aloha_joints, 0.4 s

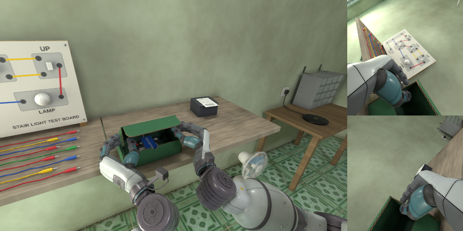R joints 67 28 -47 126 -46 -74 152, 774 -66 919, 90 43 10, 42 -90 10, 2, tips 22 46 153, 30 69 156, 6 68 154. L joints 61 30 -39 128 -45 -73 150, 769 134 923, 93 -36 10, -35 -93 -10, 19, tips 22 -39 153, 30 -79 155, 6 -77 154. Torso joints 242. Base. Camera 298 191 1250, 79 -40 -46, -44 -90 2
[1.064, 0.524, -0.680, 2.239, -0.781, -1.268, 2.609, 0.16, 0.022, -0.039, 0.153, 0.030, -0.079, 0.155, 0.006, -0.077, 0.154, 1.161, 0.484, -0.825, 2.192, -0.794, -1.300, 2.654, 0.02, 0.022, 0.046, 0.153, 0.030, 0.069, 0.156, 0.006, 0.068, 0.154, 0.242, 0.000, 0.000, 0.000]

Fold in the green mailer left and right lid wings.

[0.994, 0.595, -0.670, 2.347, -0.787, -1.303, 2.620, 0.44, 0.021, -0.020, 0.153, 0.030, -0.095, 0.155, 0.006, -0.094, 0.154, 1.160, 0.486, -0.826, 2.188, -0.790, -1.296, 2.655, 0.00, 0.022, 0.051, 0.152, 0.030, 0.063, 0.153, 0.006, 0.067, 0.154, 0.243, 0.000, 0.000, 0.000]
